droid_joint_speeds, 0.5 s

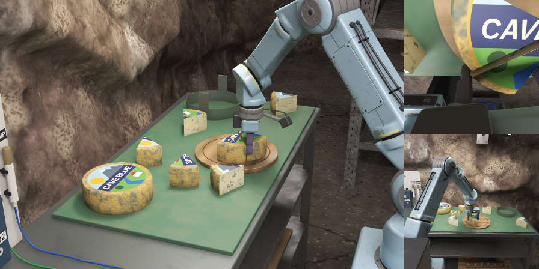R joints 23 34 -10 104 -4 49 -64, 494 -253 74, 0 1 -100, 23 -97 -1, 67. Torso joints 517. Camera 100 1099 733, 33 -85 -40, -93 -36 -1

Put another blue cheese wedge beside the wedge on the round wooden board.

[0.00, 0.03, 0.01, -0.02, 0.01, -0.02, 0.00, 0.00, 0.000]
